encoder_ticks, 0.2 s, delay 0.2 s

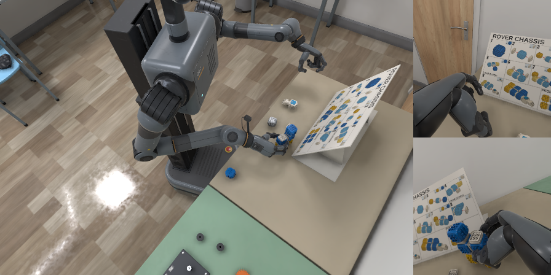R joints -30 16 -38 119 -52 -28 125, 441 -55 68, 56 68 -47, 77 -64 1, 32, tips 18 21 124, 26 70 125, 6 70 124, -14 43 57. L joints -17 43 7 126 57 -51 41, 501 302 115, 18 -65 -74, -97 -25 -1, 22, tips 17 -20 108, 26 -73 109, 6 -44 75, -13 -40 66. Torso joints 611. Base. Camera 404 -598 1003, -25 44 -86, 94 32 -11
1709,2226,1614,3406,1452,1728,3469,32,18,21,124,26,70,125,6,70,124,-14,43,57,1850,2532,2126,3481,2701,1465,2515,22,17,-20,108,26,-73,109,6,-44,75,-13,-40,66,611,0,0,2048

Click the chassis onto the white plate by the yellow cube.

1711,2225,1617,3390,1438,1737,3488,18,22,56,112,25,52,120,6,53,118,-13,43,57,1852,2532,2125,3480,2701,1464,2515,22,17,-19,108,27,-73,109,6,-44,75,-13,-40,66,611,0,0,2048
